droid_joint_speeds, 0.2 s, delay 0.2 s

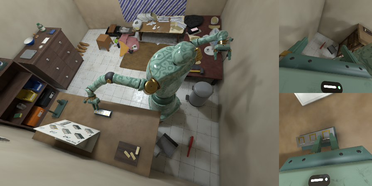R joints 79 144 -147 59 1 67 -111, -183 -712 61, 44 -35 -83, -77 -62 -16, 27. L joints -41 33 90 125 -83 106 -75, 249 450 221, 69 -58 -44, -59 -80 14, 110. Torso joints 230. Base. Camera 513 -500 1141, -45 18 -87, 59 79 -14

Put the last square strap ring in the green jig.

[0.01, 0.00, 0.00, 0.01, 0.00, -0.02, 0.00, 0.80, 0.00, 0.00, 0.00, 0.00, 0.00, 0.00, 0.01, 0.00, 0.000, 0.000, 0.000, 0.00]
